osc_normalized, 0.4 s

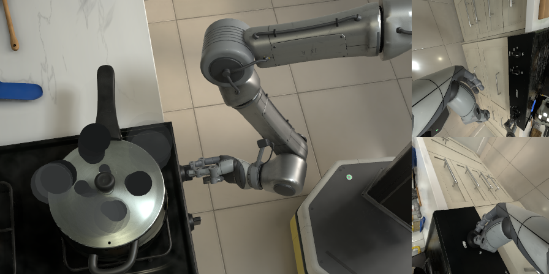R 448 -498 851, 78 -63 0, -37 -46 -81, 3, tips 17 42 134, 25 62 134, 5 61 134, -11 46 60. L 584 178 918, -18 -98 0, -49 9 87, 50, tips 13 -18 134, 26 -84 136, 7 -84 136, -11 -43 71. Base. Camera 829 -215 2105, -35 -23 -91, -63 77 5

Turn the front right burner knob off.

[0.000, 0.000, 0.000, 0.000, 0.000, 0.000, 1.00, -0.006, 0.000, 0.000, -0.003, -0.007, 0.000, 0.000, 0.000, 0.000, 0.000, 0.000, 0.000, 0.000, 0.000, 0.000, 0.000, 0.000, 0.000, 0.04, 0.000, 0.000, 0.000, 0.000, 0.000, 0.000, 0.000, 0.000, 0.000, 0.000, 0.000, 0.000, 0.000, 0.000, 0.000]
